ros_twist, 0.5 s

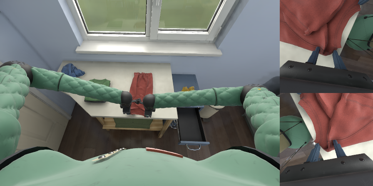R 487 -60 797, 9 0 -100, 99 -14 8, 44. L 508 86 799, 9 -1 -100, -100 1 -9, 44. Base. Head 0 57. Camera 133 0 1634, 53 0 -85, 0 -100 0

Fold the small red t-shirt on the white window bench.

right_twist: {linear: {x: 0.011, y: -0.001, z: -0.005}, angular: {x: -0.01, y: 0.00, z: 0.00}}
right_gripper: {position: 0.024}
left_twist: {linear: {x: 0.011, y: -0.002, z: -0.004}, angular: {x: 0.01, y: 0.00, z: 0.00}}
left_gripper: {position: 0.022}
cmd_vel: {linear: {x: 0.000, y: 0.000}, angular: {z: 0.000}}
head: {pan: 0.00, tilt: 0.00}
